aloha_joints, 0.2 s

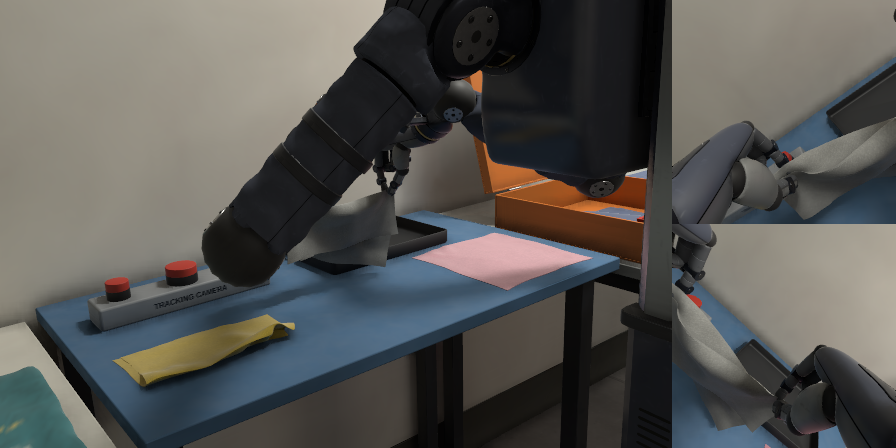R joints 32 15 -56 120 -4 -92 48, 488 -1 169, 25 0 -97, 95 18 25, 0, tips 14 38 123, 17 52 124, 7 45 63, -10 42 56, -22 41 51. L joints 20 42 -37 132 7 -84 55, 488 190 168, 24 0 -97, -97 -6 -24, 0, tips 17 -38 124, 18 -54 125, 7 -45 63, -10 -43 56, -22 -42 51. Torso joints 754. Base. Camera -507 734 441, 82 -51 -26, -54 -84 -6
[0.354, 0.732, -0.648, 2.304, 0.130, -1.467, 0.956, 0.00, 0.017, -0.038, 0.124, 0.018, -0.054, 0.125, 0.007, -0.045, 0.063, -0.010, -0.043, 0.056, -0.022, -0.042, 0.051, 0.562, 0.260, -0.978, 2.098, -0.068, -1.609, 0.839, 0.00, 0.014, 0.038, 0.123, 0.017, 0.052, 0.124, 0.007, 0.045, 0.063, -0.010, 0.042, 0.056, -0.022, 0.041, 0.051, 0.754, 0.000, 0.000, 0.000]

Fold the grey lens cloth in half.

[0.402, 0.698, -0.646, 2.211, 0.108, -1.394, 0.931, 0.00, 0.016, -0.052, 0.119, 0.019, -0.040, 0.118, 0.007, -0.045, 0.063, -0.010, -0.044, 0.055, -0.021, -0.041, 0.051, 0.599, 0.258, -0.958, 2.014, -0.078, -1.514, 0.824, 0.00, 0.017, 0.052, 0.118, 0.019, 0.041, 0.119, 0.007, 0.045, 0.063, -0.010, 0.043, 0.056, -0.021, 0.041, 0.051, 0.754, 0.000, 0.000, 0.000]
